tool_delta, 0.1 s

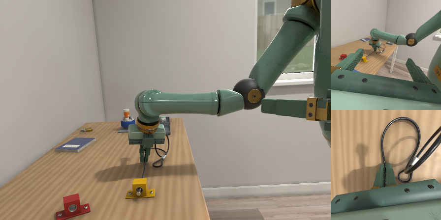R -89 310 758, -18 93 31, 97 11 22, 4. L 198 77 355, -41 8 91, 91 12 40, 110. Camera 1183, -1 20 98, 100 6 0

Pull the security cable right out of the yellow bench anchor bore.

R509502504500500500496 L500500500
